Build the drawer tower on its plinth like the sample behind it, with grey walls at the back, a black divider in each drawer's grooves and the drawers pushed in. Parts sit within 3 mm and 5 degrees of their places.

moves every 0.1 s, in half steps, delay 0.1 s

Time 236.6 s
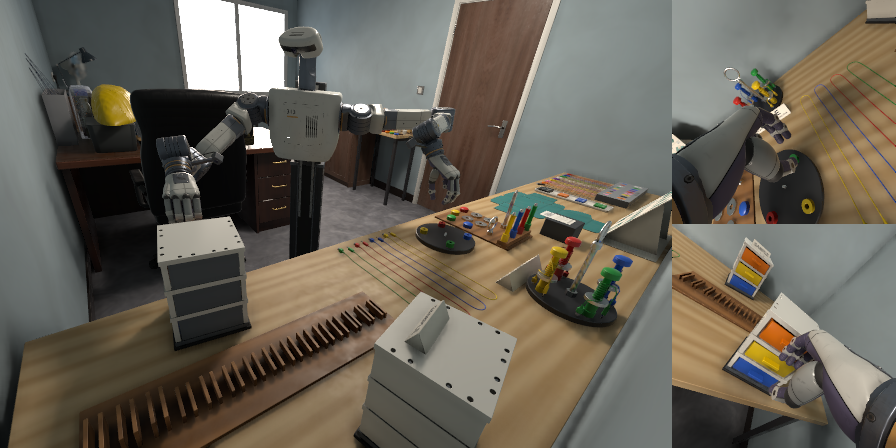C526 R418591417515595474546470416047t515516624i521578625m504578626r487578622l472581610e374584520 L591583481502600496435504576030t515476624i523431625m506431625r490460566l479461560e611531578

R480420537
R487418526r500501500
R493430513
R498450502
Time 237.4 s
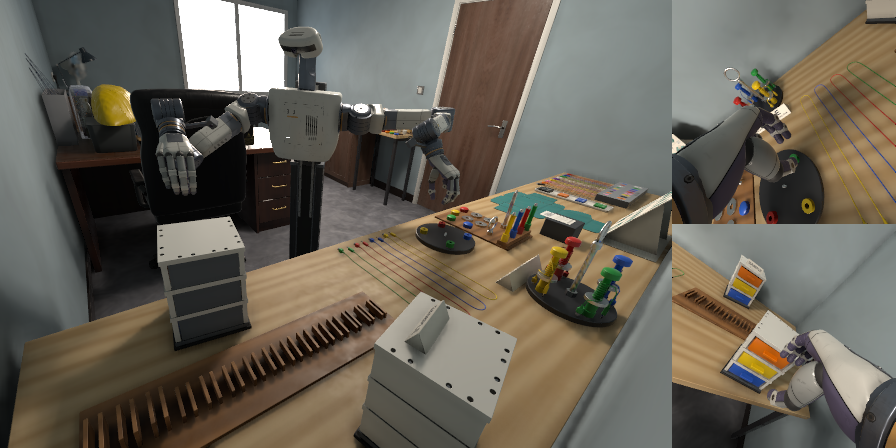C526 R414570425515595474546470416055t515512624i521581625m504582626r487582621l473584609e368576519 L591583482502600496435504576030t515476624i523431625m506431625r490460566l479461560e611531578

hold
hold
hold
hold
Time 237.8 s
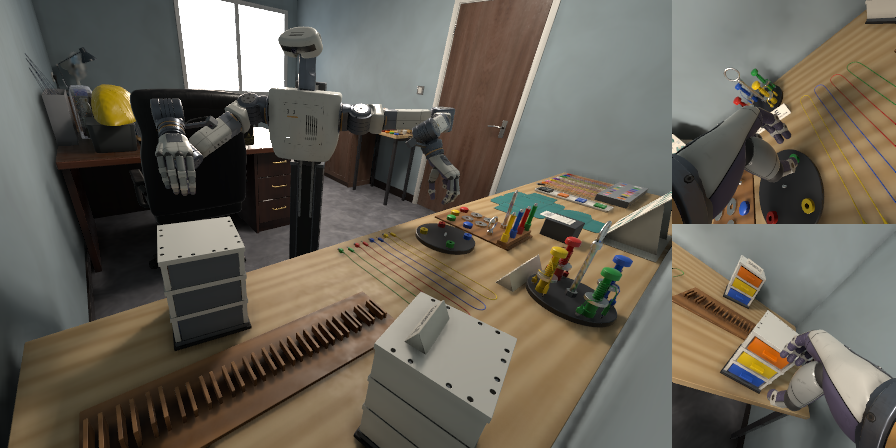C526 R414569425515595474546470416055t515512624i521581625m504582626r487582621l473584609e368576519 L591583482502600496435504576030t515476624i523431625m506431625r490460566l479461560e611531578

hold
hold
hold
hold
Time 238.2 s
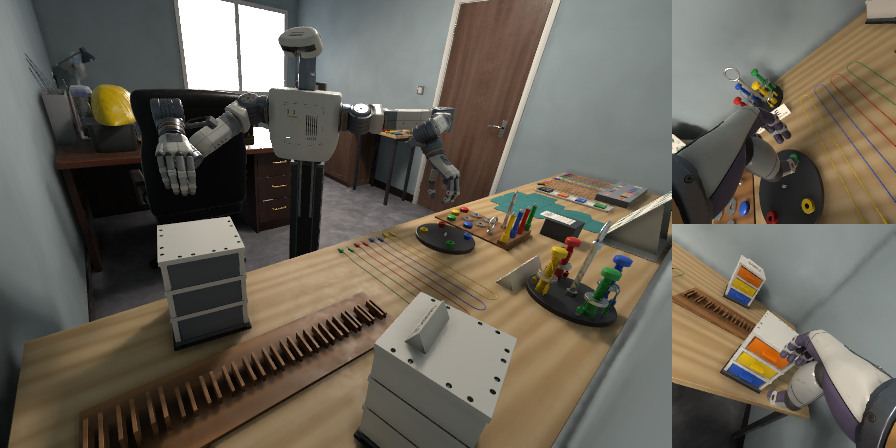C526 R414569425515595474546470416055t515512624i521581625m504582626r487582621l473584609e368576519 L591583482502600496435504576030t515476624i523431625m506431625r490460566l479461560e611531578

done
